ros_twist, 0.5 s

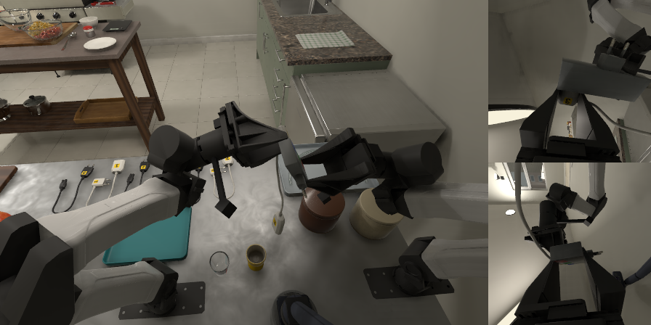R 194 -22 286, -16 93 33, -97 -9 -24, 44. L 197 22 366, 2 -93 37, 27 -35 -90, 34. Camera -93 99 640, 67 -3 -74, -7 -100 -3

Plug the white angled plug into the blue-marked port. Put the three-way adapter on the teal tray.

right_twist: {linear: {x: 0.000, y: -0.001, z: -0.001}, angular: {x: 0.00, y: 0.01, z: 0.01}}
right_gripper: {position: 0.034}
left_twist: {linear: {x: 0.001, y: 0.000, z: -0.001}, angular: {x: 0.00, y: 0.00, z: 0.00}}
left_gripper: {position: 0.024}
